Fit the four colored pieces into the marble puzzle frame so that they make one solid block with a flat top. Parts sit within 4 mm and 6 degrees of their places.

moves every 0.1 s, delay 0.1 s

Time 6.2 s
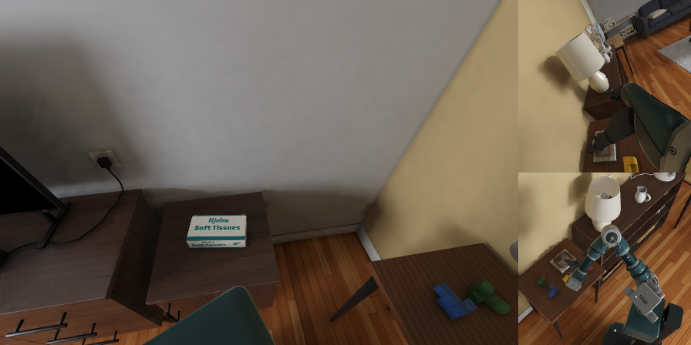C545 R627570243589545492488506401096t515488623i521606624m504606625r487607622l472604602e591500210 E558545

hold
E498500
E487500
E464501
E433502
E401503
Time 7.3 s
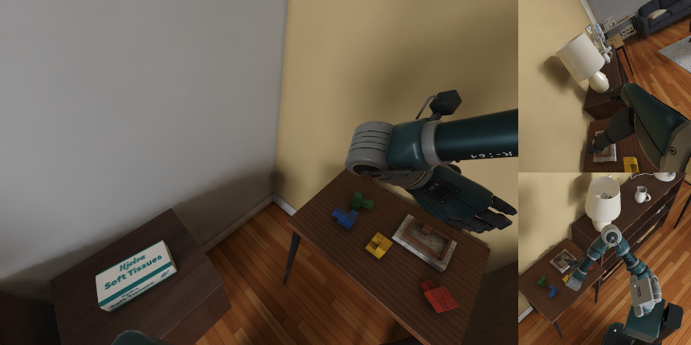C546 R591570318575545549552506415096t515488623i521606624m504606625r487607622l472604602e582500269 E520546

E343504
E362503
E389503
E421502
hold
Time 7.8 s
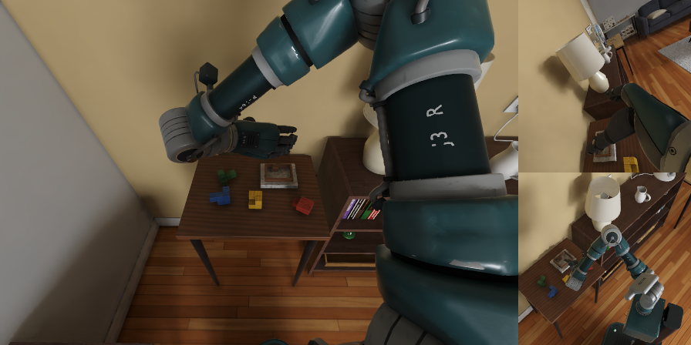C547 R495569355514545588598506482096t515488623i521606624m504606625r487607622l472604602e525499316 E472547

hold
hold
hold
hold
hold
hold
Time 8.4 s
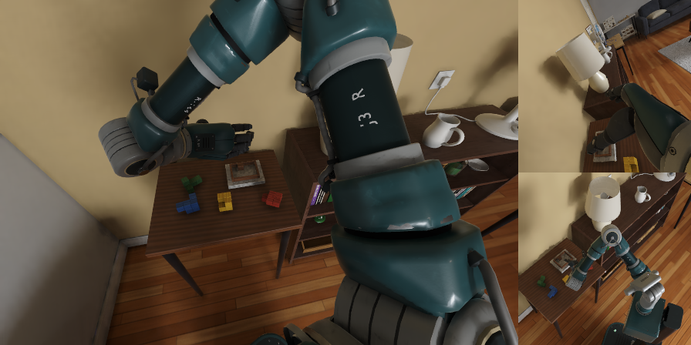C547 R481569353504545589600506493096t515488623i521606624m504606625r487607622l472604602e516499318 E466547

hold
Ri499500500m500490500r500497501
Ri497500500m500466493r500476499l501488505
Ri495500500m501446471r501442481l504457504
Ri495500500m502453457r502442455l507438480
Rm501476463r502465452l505453456
Rr501491470l502481458
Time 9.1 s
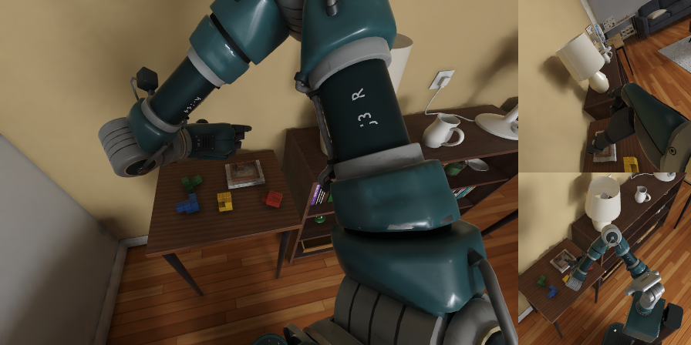C547 R481569353504545589600506493072t515488623i515605624m505545584r489541580l478540583e516499318 E466547

Rm501498493r501499490l501499480
Rm501499495l500501493
Rr500500498l500501497
Rm500500498r500501496l500500497
hold
Rr500500498
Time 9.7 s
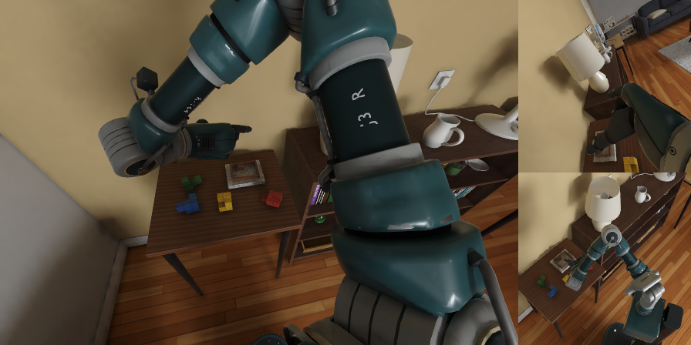C547 R481569353504545589600506493071t515488623i515605624m506543574r490540567l478539559e516499318 E466547

Rr500500499
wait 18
R500500498
R499502498499500501500
R496505497497500503500
R492510496495500506500
R488515494493500509500
R485519492490501512500
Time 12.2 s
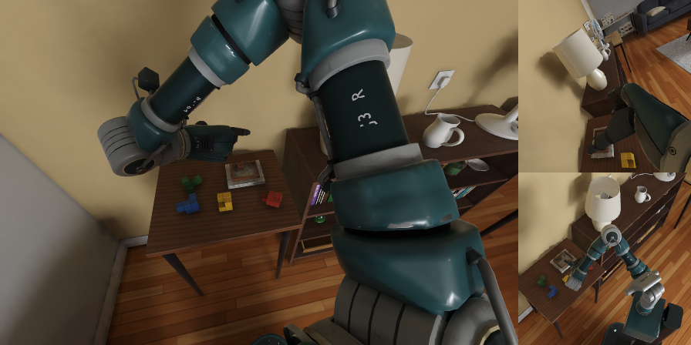C547 R479571352502548588599510492071t515488623i515605624m506543574r490540566l478539559e516500319 E466547

R480523489487501515500
R476525487485502518500
R471527484483503521500
R466526481480504524500
R461523478478506527500
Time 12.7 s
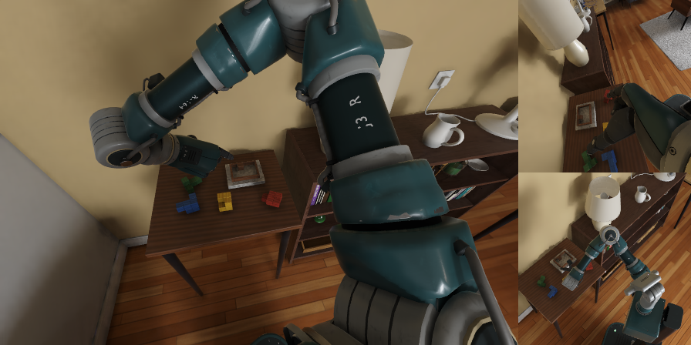C547 R468584347489566575593534484071t515488623i515605624m506543574r490540566l478539559e518507324 E466547

R457518476476508529500e513528517
R455513475474510531500e515533518
R455507475470512531500e518537518
R460502474467513529500e519539516
R468497474464512525500e521544515
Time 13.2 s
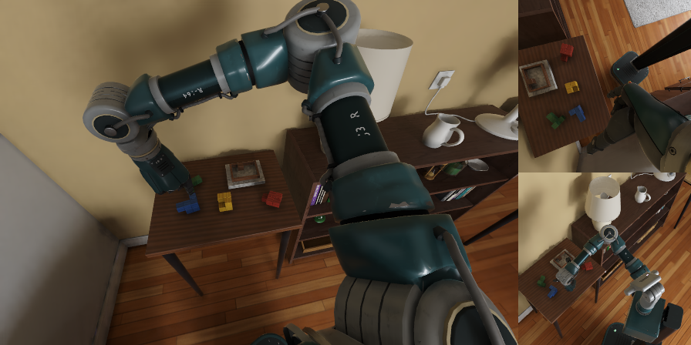C547 R446594334462580546563559449071t515488623i515605624m506543574r490540566l478539559e523522332 E466547

R477493476462511522500e522547513
R484488480461511520500e525548510
R489483487460511520500e525550507
R493476497460512521500e528550503
R495474509462515521500e529548499
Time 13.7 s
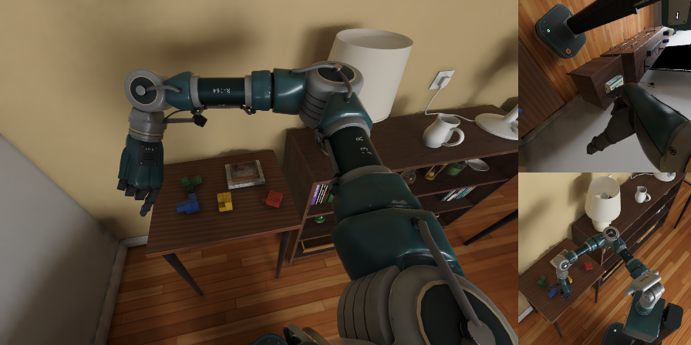C547 R433589321434576500525522406071t515488623i515605624m506543574r490540566l478539559e537550338 E466547

R493479517464519520500e526548496
R485489521467524518500e518546494
R475507520469529513500e511547492
R468522517471531507500e504546490
R468532514472531504500e500547488
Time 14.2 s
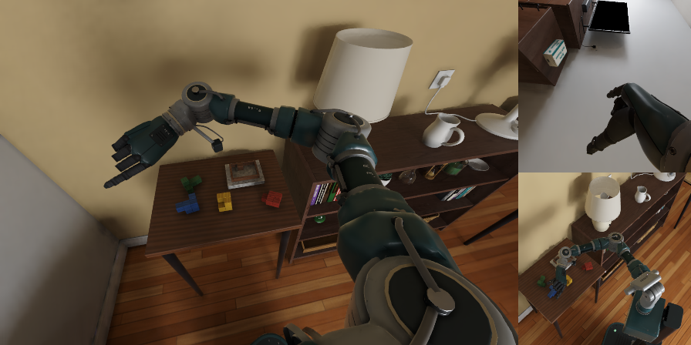C547 R424583330414551495486467407071t515488623i515605624m506543574r490540566l478539559e544571335 E466547

R472536514473531502500e500546485
R479540516473532501500e502546482
R486544519473533500500e503544480
R494548519472533500500
R500548520472533500500
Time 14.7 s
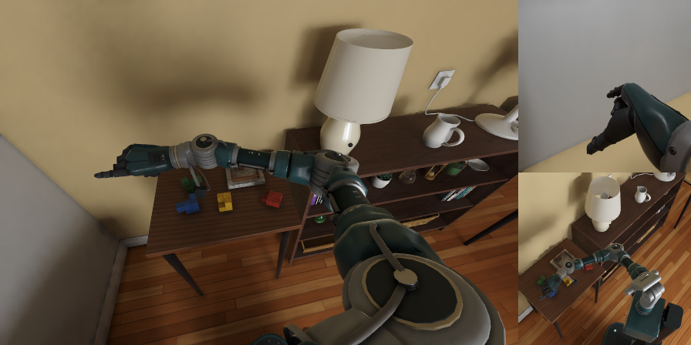C547 R413603341417553518445431452071t515488623i515605624m506543574r490540566l478539559e545592327 E466547

R506544521472533501500
R509533522473532502500
R510519525473532505500e499527479
R510504528472531507500e494520484
R511495529472530510500e491517486
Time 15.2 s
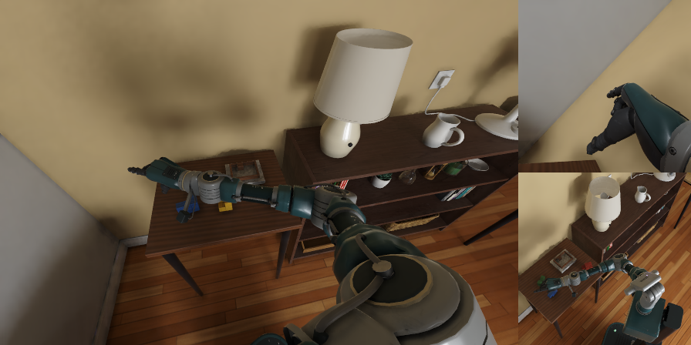C547 R417620354430564533441423523071t515488623i515605624m506543574r490540566l478539559e546607316 E466547

R513491527472529510500
R515492523473528510500
R517494519473525510500
R518500514474523509500
R518502510476521508500
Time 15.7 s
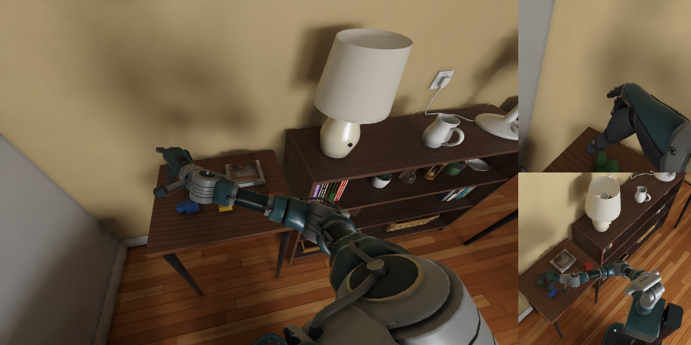C547 R425617367435569532477442578071t515488623i515605624m506543574r490540566l478539559e541613311 E466547

R517506505477519506500
R516507502478517505500
R516507499480515504500
R515508497482514503500
R513507496485512503500
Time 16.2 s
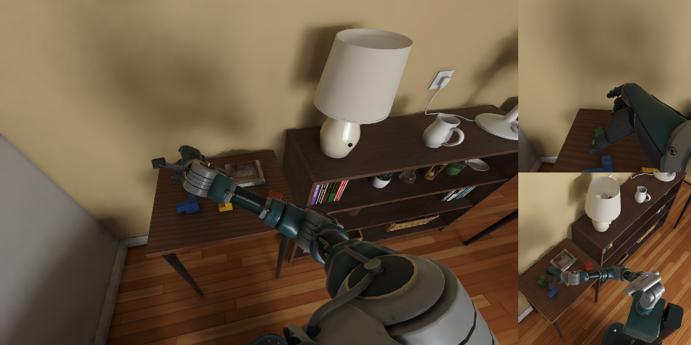C547 R433621370437573525506473596071t515488623i515605624m506543574r490540566l478539559e538616308 E466547

R510506495487510502500
R509506495489508502500
R507505495490506501500
R506504496493504501500
R504501497496503500500
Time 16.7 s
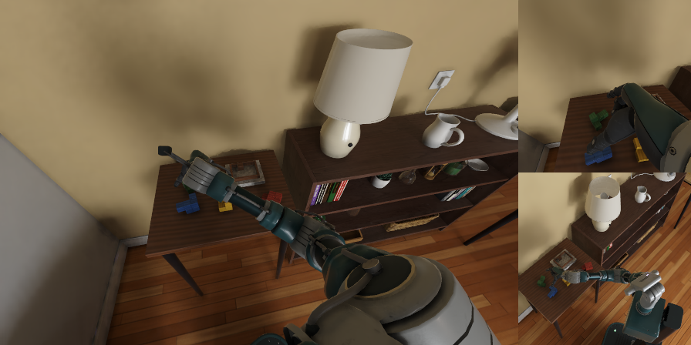C547 R439625367438576517524498597071t515488623i515605624m506543574r490540566l478539559e535619305 E466547

R502501498498502500500
hold
hold
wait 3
R500499497
hold
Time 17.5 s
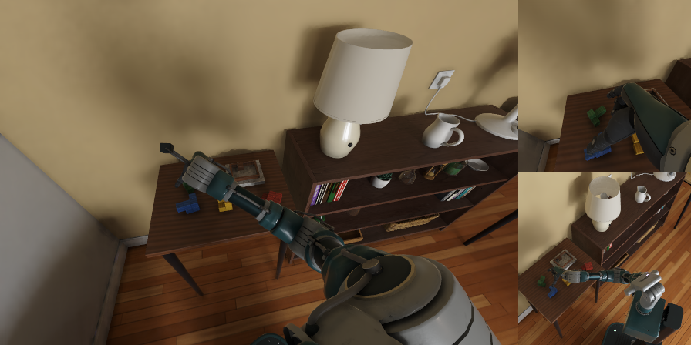C547 R440625367438576517526500596071t515488623i515605624m506543574r490540566l478539559e535619304 E466547

hold
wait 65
R499500499500501500500i500498501
R497506502500506499500t500506502i500488502
R493514505499513499500t500511501i500483501
R488524509499522499500t500511501i500487500e464504492
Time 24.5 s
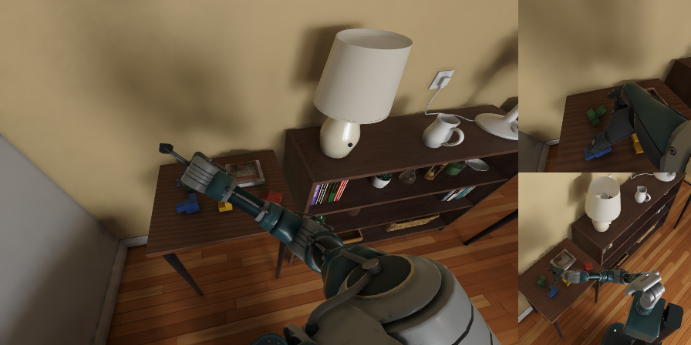C547 R439627368439577520532500595064t515491624i515597626m506543574r490540566l478539559e531620303 E466547

R485531511499528499500t500511500i500490500e456498495
R484535512499531498500t500511500i500489500e452491499
R485535512499530498500t500511500i500488500e450488498
R489530509500522499500t500511500i500495500e459490496
R493523504500514499500t500510500i500496500e473493496
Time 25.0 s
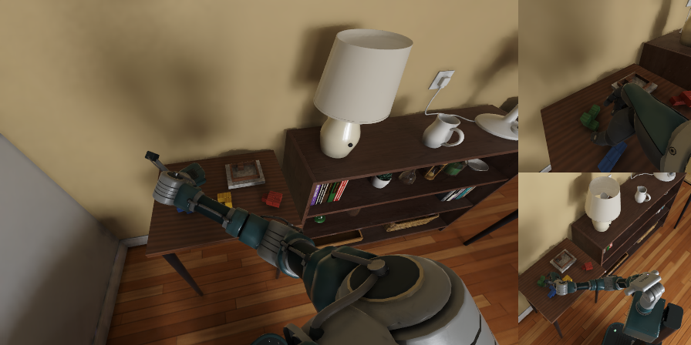C547 R433643375457579544571501570035t515510625i515577625m506543574r490540566l478539559e509617301 E466547

R498512501t500503500i501494500e487495498
R500503499500502500500t501516498i502479496m500500497r500500498l501501498
Rt500502500i500501500m500501500r500500499l501500500
R500500499i499507501m500500501r500500501l500500501
Rt499495500r500500501
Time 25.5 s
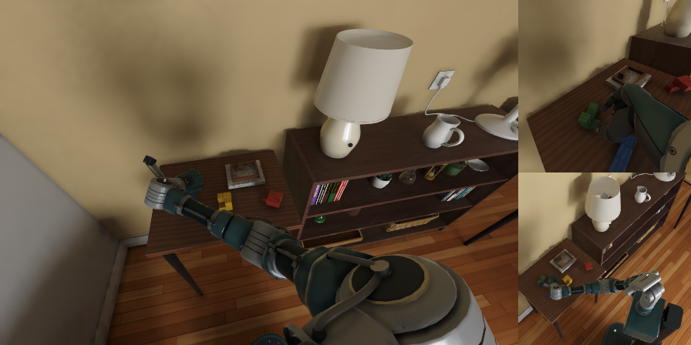C547 R432647376461579547577500564015t516523624i516564624m506544573r490540565l479539558e506616300 E466547

hold
R498502502
R494506507
R490513514
R486520518
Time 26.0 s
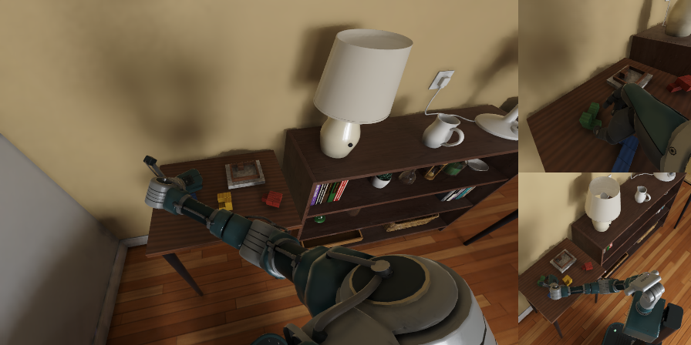C547 R431649378461579547577500564025t515519624i515575626m506543574r490540566l478539560e504615301 E466547

R486523518
R487521514
R491516509t500505501i500494500e481481507
R495510505e488485507
R498504502t500505500i500494500e493490505
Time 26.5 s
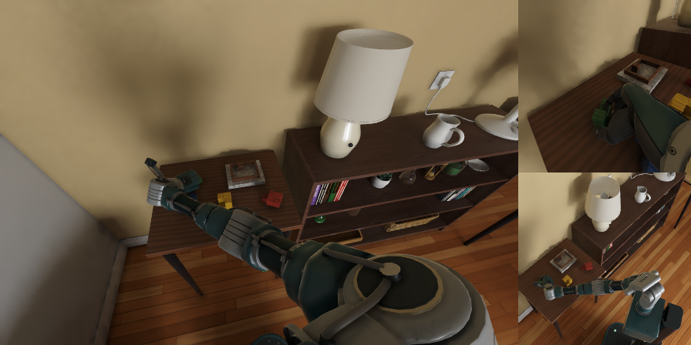C547 R425660386461579547577500564021t515521625i515572626m506543574r490540566l478539560e493605304 E466547

R499501500t500506500i500494500e496494503
Rt500506500i500494500e498495502
Rt500505500i500493500
Ri500498500
Rt501505498i501494498m500500499r500500499
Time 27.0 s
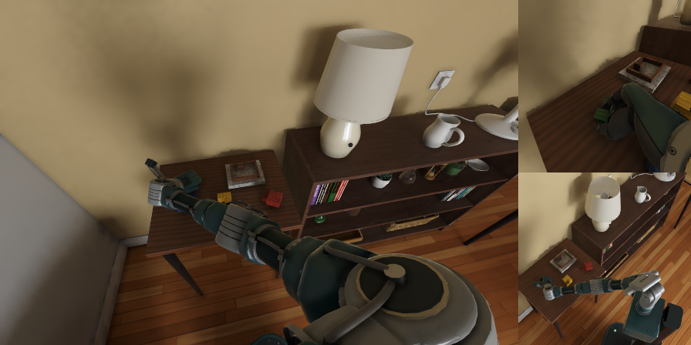C547 R425661387461579547577500564011t515527625i515564626m506543574r490540566l478539560e492604304 E466547

Rt501510497i502489496m500500497r500500497l501500498
Rt501514496i502486495
Ri502487496m500500497r500500497l501500497
Rm500500497r500500497
Rm500500497r500500497l501500497
R501498498m500500497r500500497
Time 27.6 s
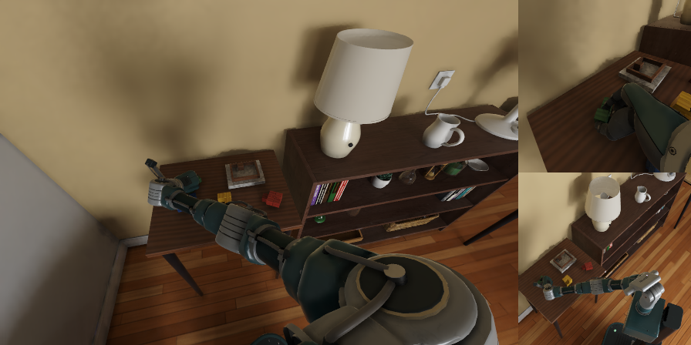C547 R425661387461579547577500564010t515528624i516563625m507544570r490540562l479539556e492604304 E466547

R502491499500499500500
R504484500500497500500m500500497r500501497l500500498e514503508
R514481503500493500500
R524483505500487500500m500500497l500501498
R533486507500483500500
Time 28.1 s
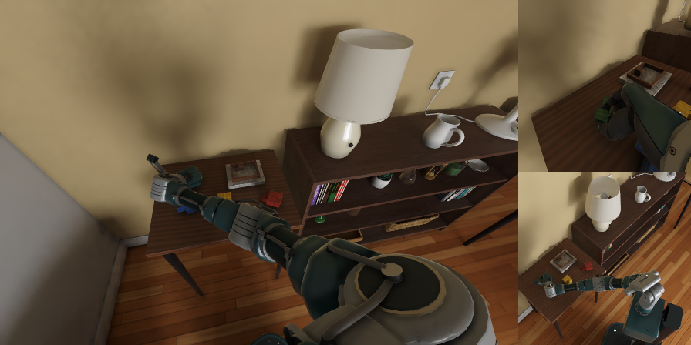C547 R428655388458579544573500569010t515528624i516563625m507544566r491541558l479539553e499606307 E466547

R536486508501480500500m500501498r499501499l500501499
R537487509501479500500e563504514
R536488508501478500500e562497514
R536489508500478500500r500501499l500501499e558491512
R536490508500478500500e555486510
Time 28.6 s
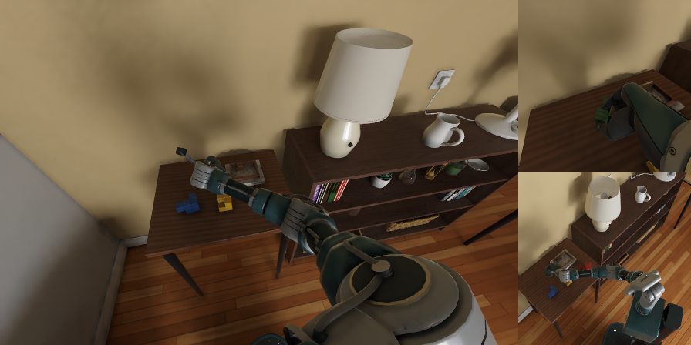C547 R447649392444579525541500591011t515528624i516563625m507545563r490542557l478541551e535610314 E466547

R536490508500479500500e552481510
R536491508500479500500
R536492508500479500500
R535493509500479500500
R534495509500479500500
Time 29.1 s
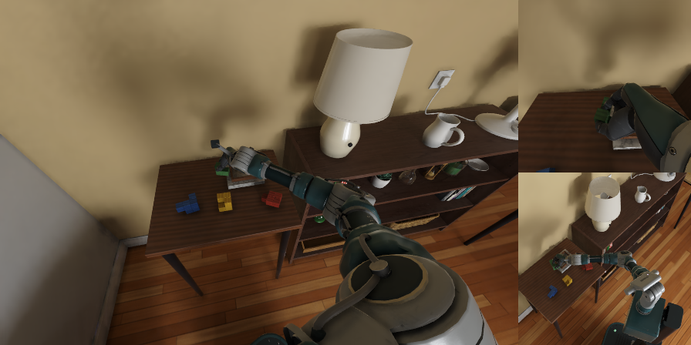C547 R464646395439579502505501600011t515528624i516563625m507545563r490542556l478541551e558599319 E466547

R532496508500481501500
R526500506500485501500
R518502504501490500500e508485505
R508502502501495500500e502492504
R503500500
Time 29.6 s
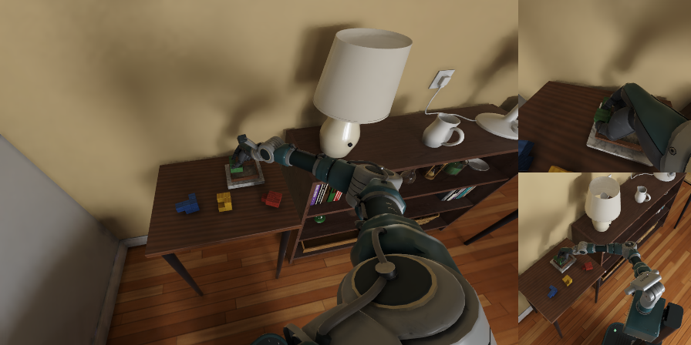C547 R475646398440579489482500598011t515528624i516563625m507545563r490542556l478541551e566589322 E466547

hold
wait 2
Rt502514496m500500499r500501500
R500501497499500499500
R500503497
R500504496499500499500
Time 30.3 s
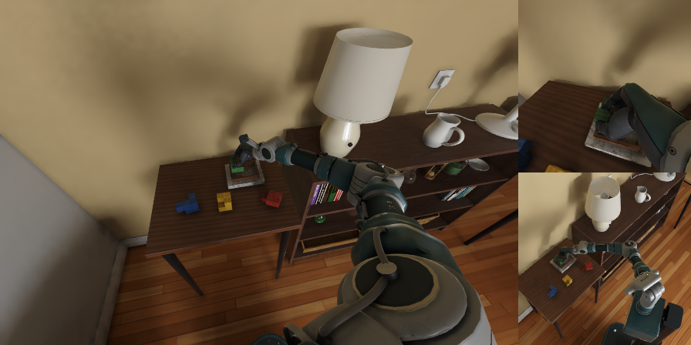C547 R476646398440579488482501598010t515528624i516563625m507545563r490543556l478541551e566588322 E466547

R500505496499500499500
R500505496499500499500
R500505497
R500505498
R500505499
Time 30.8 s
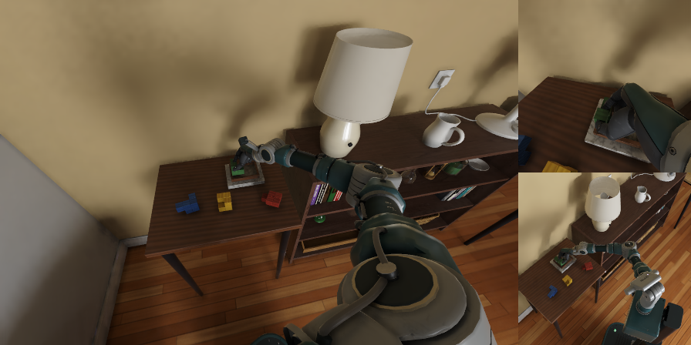C547 R476649397441580487482503598010t515528624i516563625m507545562r490543556l478541551e565589322 E466547

R501504499
R501504499500500500500
R501504499
R500505499
R500505498
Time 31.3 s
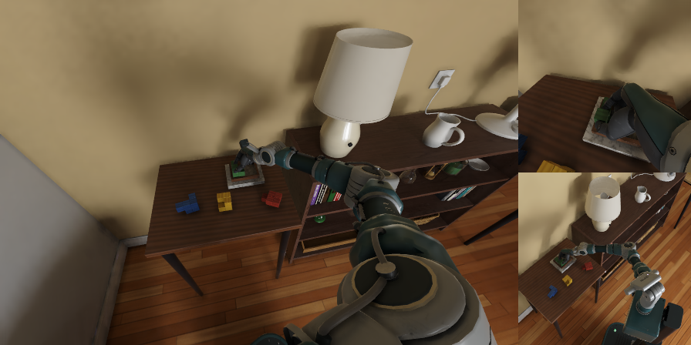C547 R477652398441580487482503598010t515528624i516563625m507545562r490543556l478541551e564590322 E466547

R499505498
R499505498
R499505498
R500505497
R500504498
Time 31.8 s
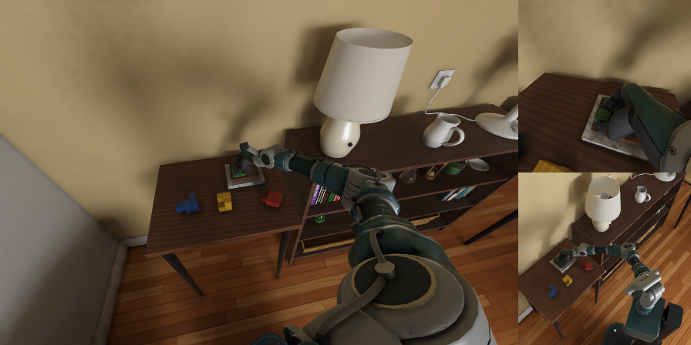C547 R476655398441580487482503598010t515528624i516563625m507545562r490543556l478541551e563592322 E466547

R500504498
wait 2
R500500498t501511497i501490497
Rt500505499i500496499
R500499498t500499500i500501500
Rt500499500i500501500
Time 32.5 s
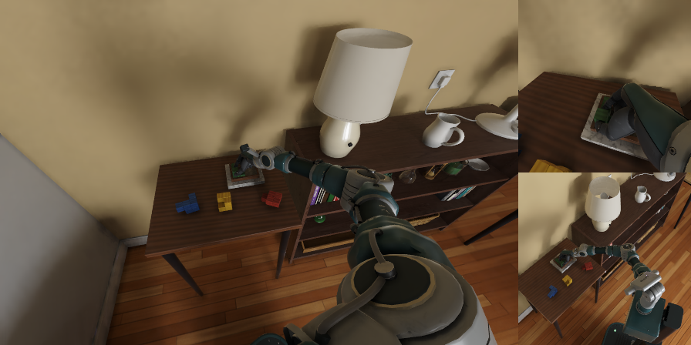C547 R477657398441580487482503598013t516527624i515565626m507545562r490543556l478541551e563592322 E466547

Rt500498500i500501500
R499497498t500498500i500502500
R499489498t500498500i500502500
R500482498500499500500t500498500i500502500
R502480497501495498500t500493500i500508500m500499505r500500503l501498502
R504484494501489496500t500488500i500513500m500498507r500500504l500498505
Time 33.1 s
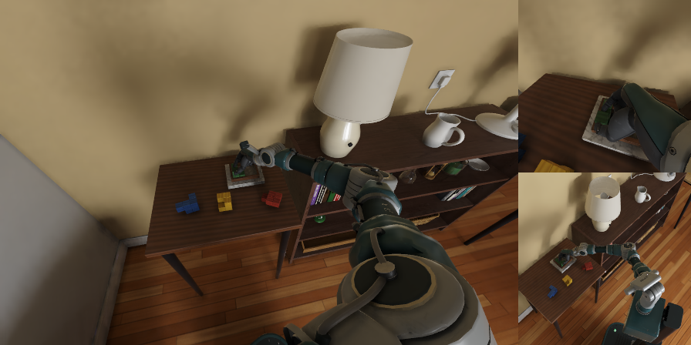C547 R477652397441580486481503598017t515524624i515568626m507545563r490543556l478541551e564591322 E466547

R506488491503481493500t500484500i500517500m500499509r500499503l500499504
R509490489505475490500t500487500i500513500r500498505l500500503
R510492487506472489500m499501504r500498505
R510493487507471489500r500500503l500500502
R510494486508470490500r500500502
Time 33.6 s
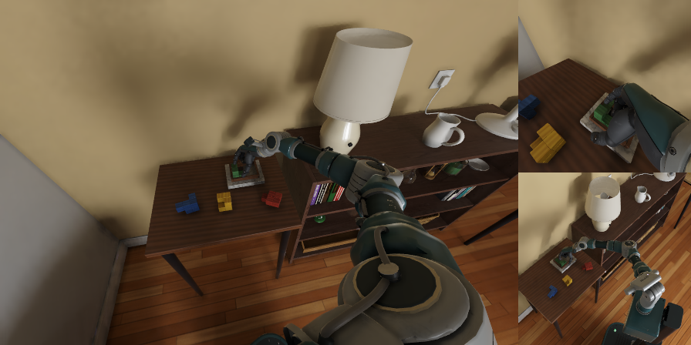C547 R482648392464589473442502581044t515506624i515587626m506544573r490541564l478540557e565587323 E466547

R511495485509470491500m500500501l500500502
R511496485510470492500
R511496485511470493500r500499501
R511497485511470494500l501500501e499494503
R512497485511470495500
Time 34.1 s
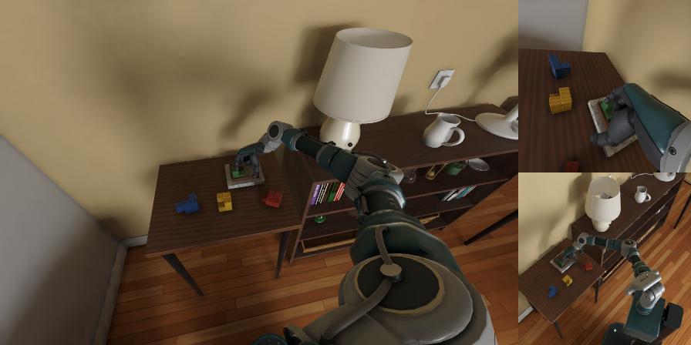C547 R489646385490597478409500541045t515505624i515587626m506544574r490540566l478539559e565585324 E466547

R512498484512470496500
R512498484513470497500
R513498484513470499500
R514499484512470500500
R514500484512470501500
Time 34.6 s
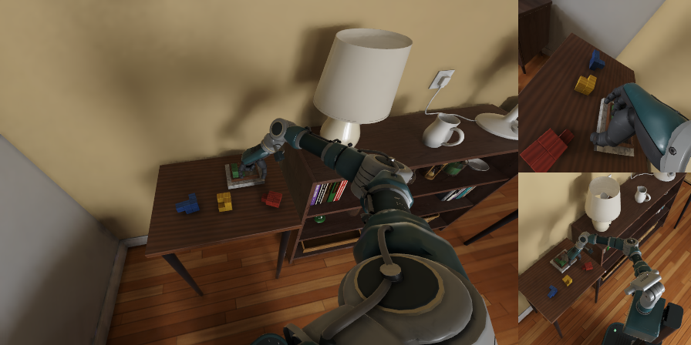C547 R496646379500600497401500489045t515505624i515587626m506544574r490540566l479539559e569584323 E466547

R514500484512471502500
R514500484511470504500
R515501484511470505500
R515501485511470506500e510497496
R515502485510470507500
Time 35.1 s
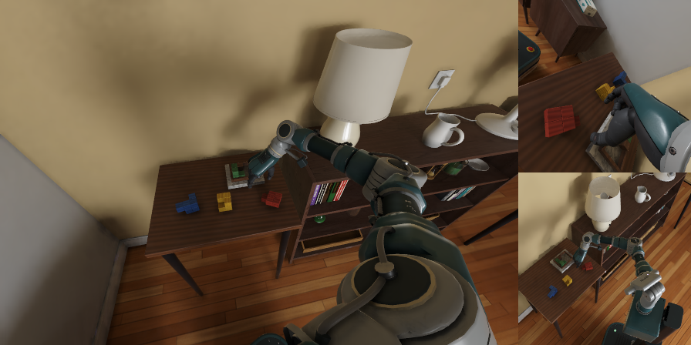C547 R503646372489598515419500441045t515505624i515587626m506544574r490540566l479539559e575583320 E466547

R515503486509470508500
R515505486508471509500
R515507487507472509500
R514508488506474509500
R510510491504480506500
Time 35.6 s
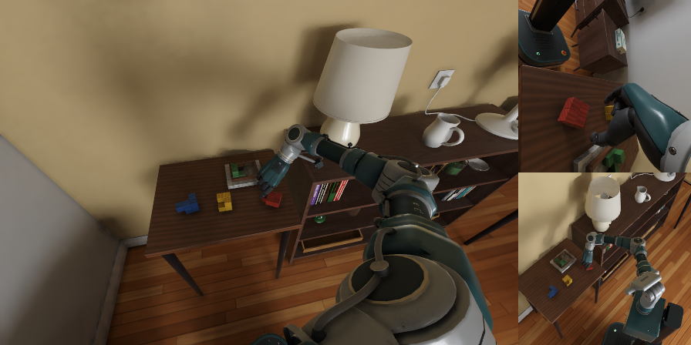C547 R510649366465592516457500410045t515505624i515587626m506544574r490540566l479539559e578583318 E466547

R506510494502487504500
R502507496500493502500
hold
hold
R500499499
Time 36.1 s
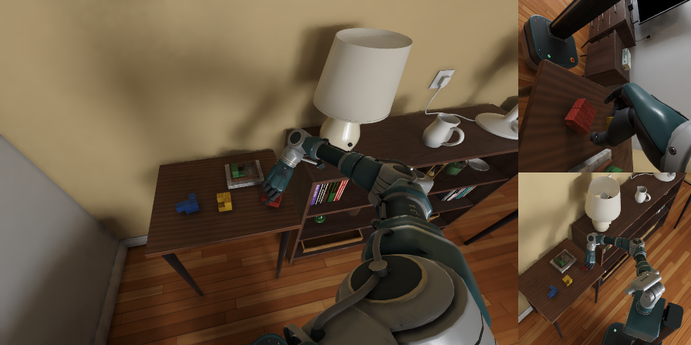C547 R511652365459590513469499405045t515505624i515587626m506544574r490540566l479539559e577585318 E466547

hold
R501502501
R502507504501500500500
R503512504501499499500
R502516502
R500515499t500505500i500496500
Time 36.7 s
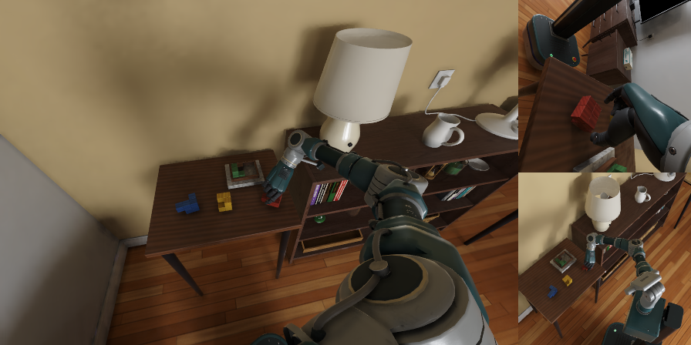C547 R512656367460591513470500405045t515505624i515587626m506544574r490540566l479539559e574587319 E466547

R499511498
R500505499t500505500i500496500
R500502499t500504500i500496500
Rt500504500i500496500
Ri500496500
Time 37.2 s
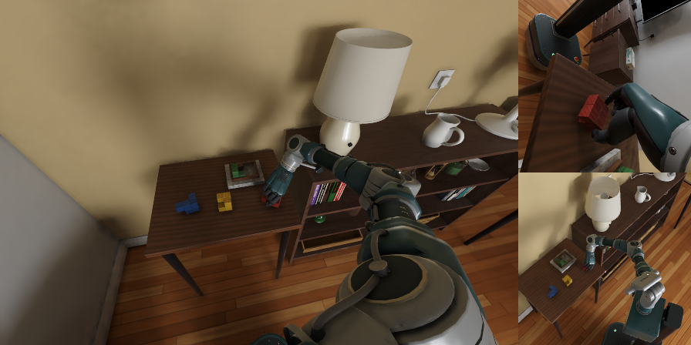C547 R512659367460591513470500405035t515512624i515581626m506544574r490540566l479539559e573589319 E466547

Rt500504500i500495500
Ri500495500
Rt500499500i500499500
Rt500504499i500495499m500500499r500500499
Rt500510499i500490498m500500497r500500497l500500498
Rt501514498i501488498
Rm500500497r500500497l501500497
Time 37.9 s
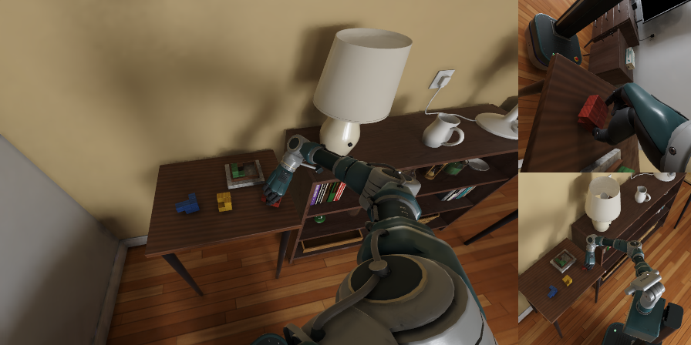C547 R512660367460591513470500405030t515515624i515576625m506544572r490540564l479540558e573589319 E466547

R500497498t501515498i502487498m500500497r500500497
R499490499500501500500m500500497r500500497l501500498
R498483500500504500500i501487498m500500497r500500497l500500498e506491501
R495480504500510500500
R494483508500517500500t500514498m500500497r500501497l500500498
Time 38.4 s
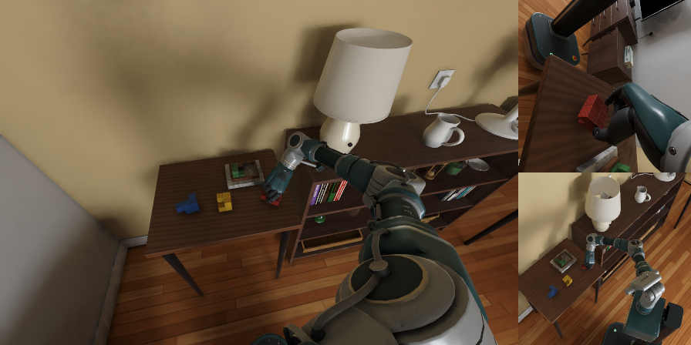C547 R512655367461591515464500407030t515515624i515576625m506544567r491540560l479540554e575586318 E466547

R491486511500522501500
R490488512500525501500m500500497l500501498
R488490512500525501500m500501498r499501499
R488491512500526500500
R488492513500526500500
